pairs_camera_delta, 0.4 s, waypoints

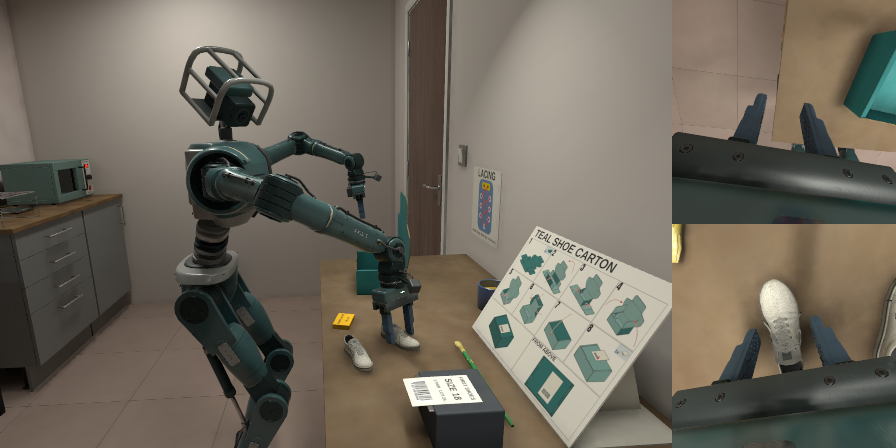R 155 265 1006, 14 99 9, -77 16 -62, 58. L 103 -38 1644, 16 97 20, -5 21 -98, 40. Base. Camera 507, -3 -98 -22

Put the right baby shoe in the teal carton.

R: position x=+0 y=+0 z=+0 grip=-51 | L: position x=+0 y=+0 z=+0
